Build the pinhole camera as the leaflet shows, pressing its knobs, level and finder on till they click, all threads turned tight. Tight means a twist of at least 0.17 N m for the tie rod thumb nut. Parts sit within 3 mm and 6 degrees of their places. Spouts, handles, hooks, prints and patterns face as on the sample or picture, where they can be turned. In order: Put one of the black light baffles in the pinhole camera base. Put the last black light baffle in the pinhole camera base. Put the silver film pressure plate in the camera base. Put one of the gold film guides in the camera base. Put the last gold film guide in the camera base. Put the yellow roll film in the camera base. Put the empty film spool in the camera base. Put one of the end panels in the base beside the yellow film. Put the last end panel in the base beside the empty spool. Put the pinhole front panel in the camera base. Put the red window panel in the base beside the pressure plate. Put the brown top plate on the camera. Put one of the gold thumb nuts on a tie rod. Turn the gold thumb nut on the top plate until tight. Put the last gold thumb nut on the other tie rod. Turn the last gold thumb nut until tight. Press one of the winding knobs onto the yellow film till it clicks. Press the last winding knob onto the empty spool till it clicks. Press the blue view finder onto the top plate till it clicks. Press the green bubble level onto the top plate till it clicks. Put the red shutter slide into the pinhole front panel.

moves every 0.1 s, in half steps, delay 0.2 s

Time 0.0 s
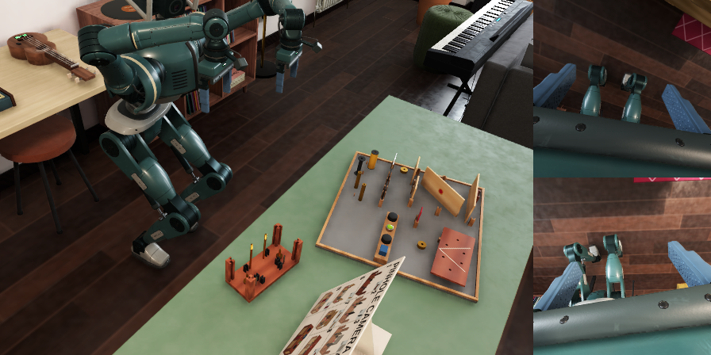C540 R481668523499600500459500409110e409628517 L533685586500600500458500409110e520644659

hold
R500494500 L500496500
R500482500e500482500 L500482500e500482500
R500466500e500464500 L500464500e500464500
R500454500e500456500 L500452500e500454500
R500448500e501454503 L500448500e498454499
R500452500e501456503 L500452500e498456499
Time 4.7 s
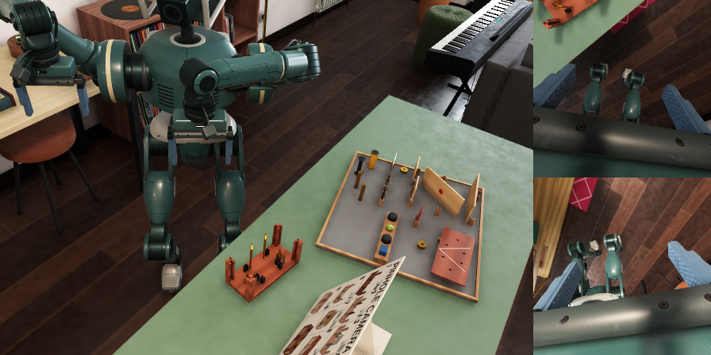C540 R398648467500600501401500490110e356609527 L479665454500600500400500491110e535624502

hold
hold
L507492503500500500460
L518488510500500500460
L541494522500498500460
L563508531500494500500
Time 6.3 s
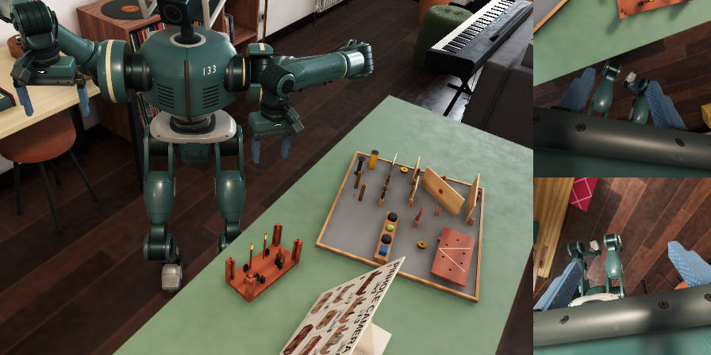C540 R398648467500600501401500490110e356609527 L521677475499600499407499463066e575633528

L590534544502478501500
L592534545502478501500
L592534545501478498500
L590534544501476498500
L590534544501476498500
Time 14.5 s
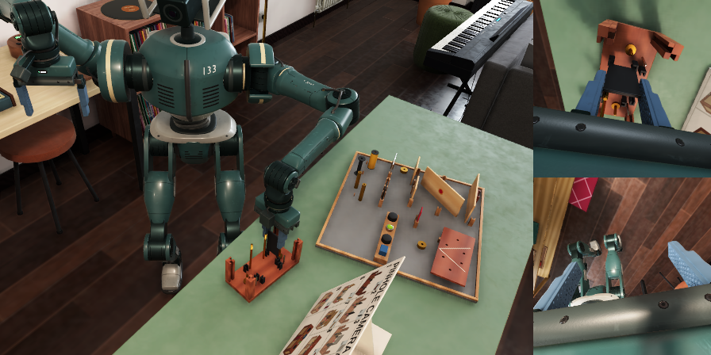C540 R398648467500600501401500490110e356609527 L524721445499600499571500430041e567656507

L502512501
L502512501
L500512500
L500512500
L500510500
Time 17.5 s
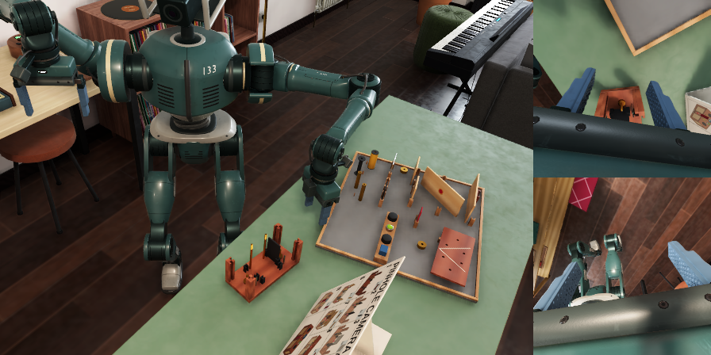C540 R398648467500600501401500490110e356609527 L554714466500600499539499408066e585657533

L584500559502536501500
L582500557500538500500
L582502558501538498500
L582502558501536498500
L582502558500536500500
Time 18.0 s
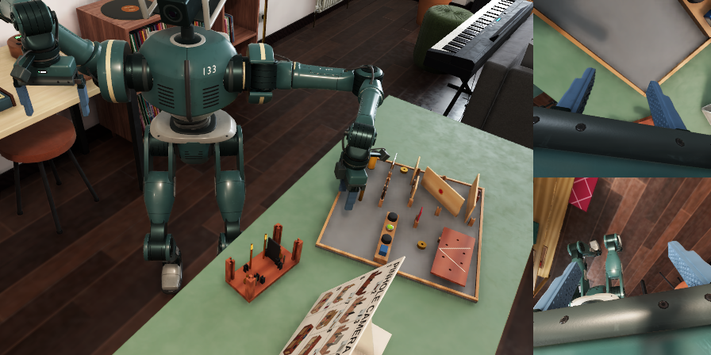C540 R398648467500600501401500490110e356609527 L577714482499600499505499400066e592662554

L582502558500536500500
L580504558502536501500
L577506554502532501500
L570508551501526498500
L558510542501516498500
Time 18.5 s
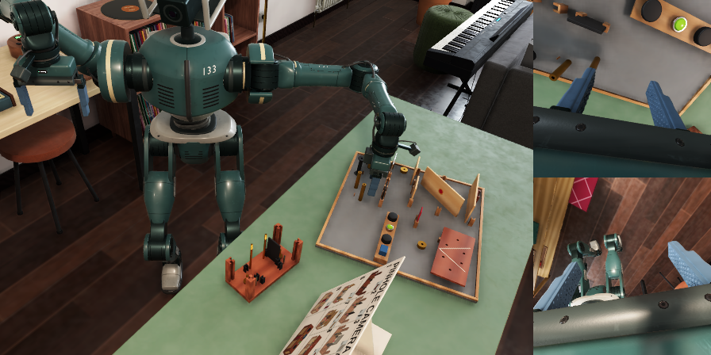C540 R398648467500600501401500490110e356609527 L599715498499600499472499404066e593667572

L547512533500508500500
L528516521500504500500
L515516511
L506510502
hold
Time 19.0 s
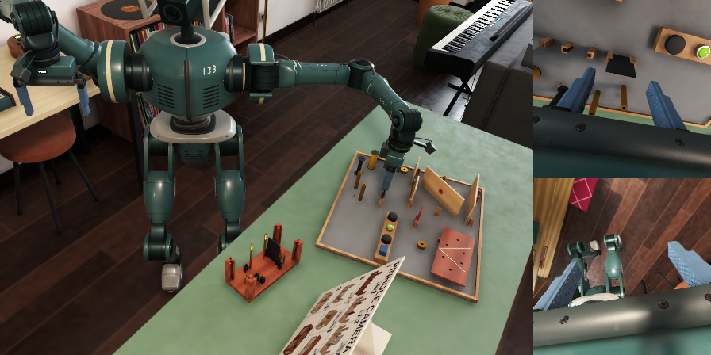C540 R398648467500600501401500490110e356609527 L612718507499600499461499408066e591669579

hold
hold
L498506499500500500488
L498516499
L499526502
L500532500
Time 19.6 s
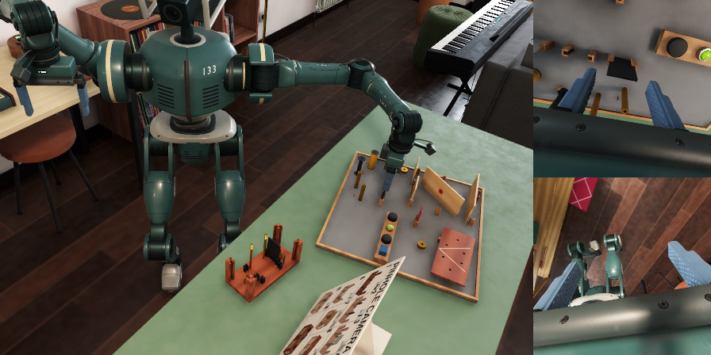C540 R398648467500600501401500490110e356609527 L612720507500600499462499408060e591669580

L500532500e498506499
L500526500e499506502
L500518500e499504502
L499512502
hold
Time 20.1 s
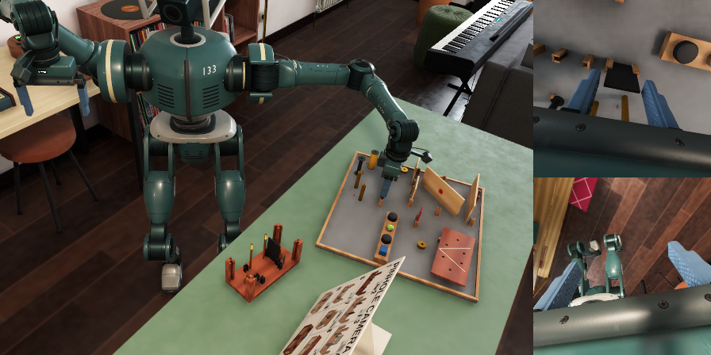C540 R398648467500600501401500490110e356609527 L612727507500600499462499408054e591670580

hold
L500500500500500500460
L501500498500500500460
L501500498500500500460
L500500500500500500460
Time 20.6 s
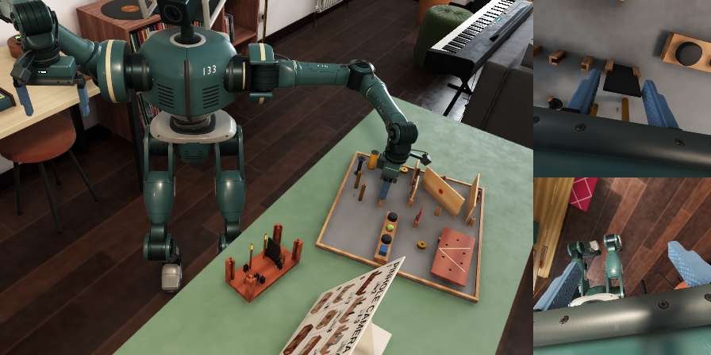C540 R398648467500600501401500490110e356609527 L612729507500600499462499408049e591670580

L500500500500500500490
L500500500500500500490
L500500500500500500490
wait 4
L500486500
L500468500
L500442500
L500422500
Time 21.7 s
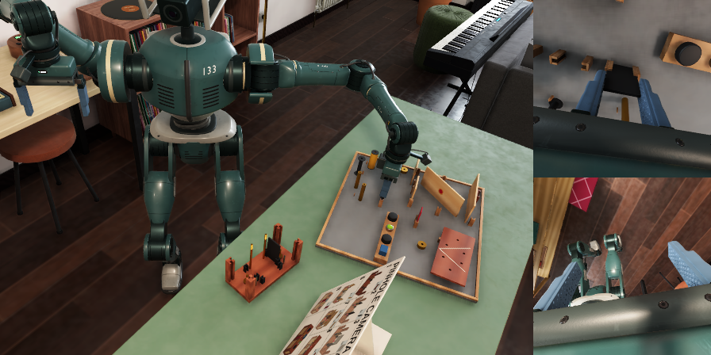C540 R398648467500600501401500490110e356609527 L612728507500600499462499408041e591670580

L500404500
L499394497
L491394492
L478402484500496500500
L453434463500488500500
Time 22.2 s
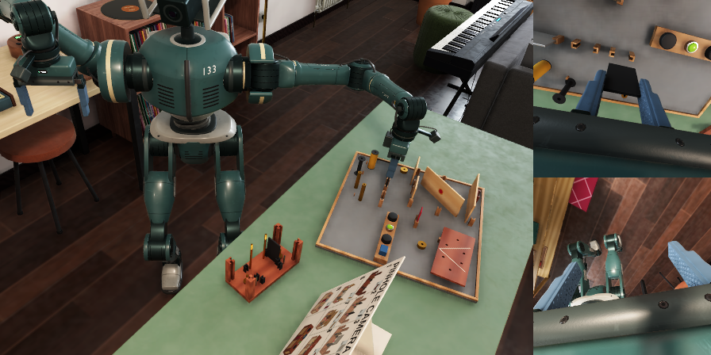C540 R398648467500600501401500490110e356609527 L612705507500600499462499408041e592669578

L428470444500480500500
L415492434502474501500
L411498432500470500500
L411500434500468500500e496474444
L411500434499466502500e493470440
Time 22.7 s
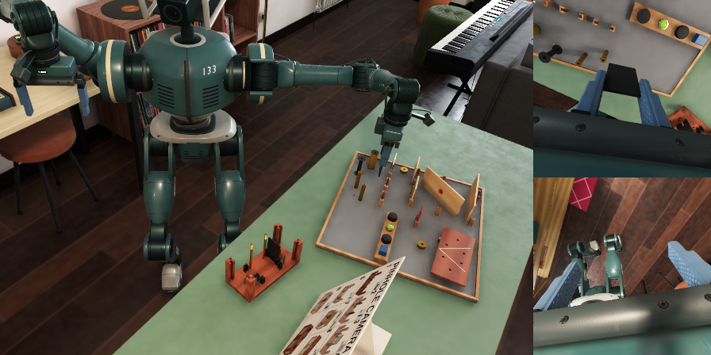C540 R398648467500600501401500490110e356609527 L597690496500600499475499403041e593664566

L413500433499466502500
L413500433500468500500
L411500432500468500500
L411500434498468499500
L411498434497468501500
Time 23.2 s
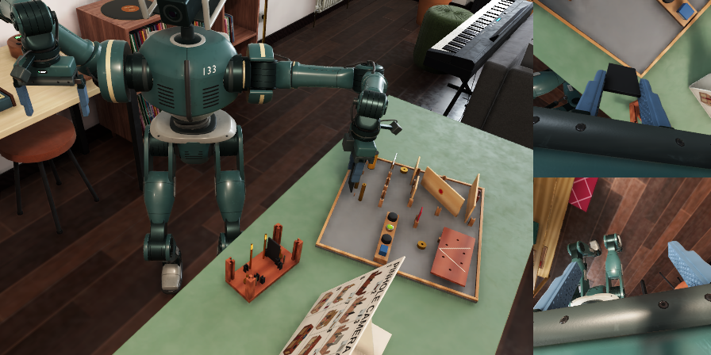C540 R398648467500600501401500490110e356609527 L573690478500600500505500400041e591656548

L413498433499466502500e461472423
L413500433500466500500
L412500435498468499500
L412500435498468499500
L412498435500468500500
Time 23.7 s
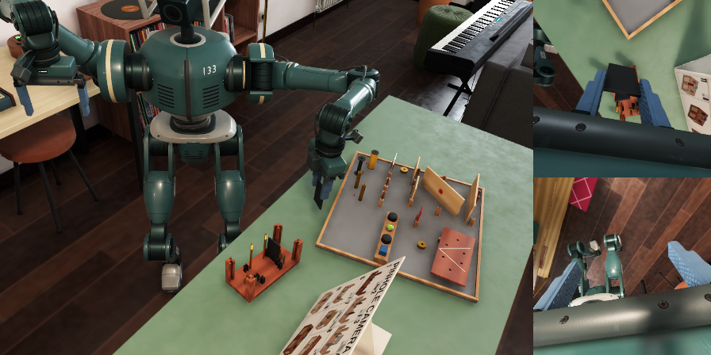C540 R398648467500600501401500490110e356609527 L549690460500600500535500406041e581650527

L411498434500468500500
L411500432499468502500
L413504433497472501500
L418512437498476499500
L437544454498484499500
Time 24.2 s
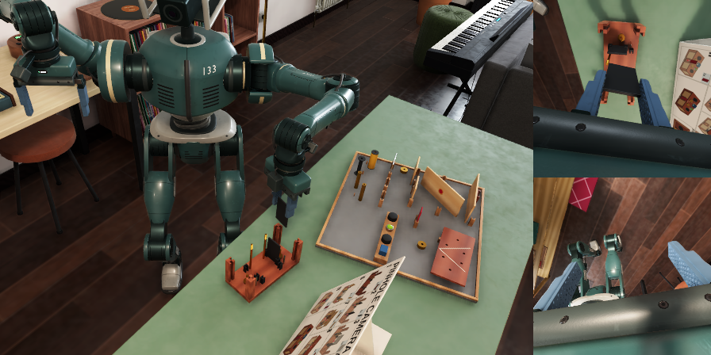C540 R398648467500600501401500490110e356609527 L525690442499600500561501421041e562647506

L462578471500492500500
L486594487e495536491
L497594497
L502580501
L502564501
